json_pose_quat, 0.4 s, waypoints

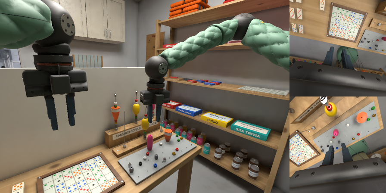R 611 87 171, 0 0 -100, -27 -96 0, 24. L 567 411 257, 0 0 -100, 5 -100 0, 24. Camera 215 438 401, 77 -58 -25, -60 -80 3
{"right": {"position": [0.611, 0.087, 0.171], "rotation": [0.002, 0.990, -0.138, 0.003], "gripper": 0.024}, "left": {"position": [0.567, 0.411, 0.257], "rotation": [0.002, 1.000, 0.023, 0.000], "gripper": 0.024}}

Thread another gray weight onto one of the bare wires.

{"right": {"position": [0.570, 0.100, 0.062], "rotation": [-0.001, 0.989, -0.147, 0.000]}, "left": {"position": [0.568, 0.410, 0.257], "rotation": [0.001, 1.000, 0.023, -0.001]}}
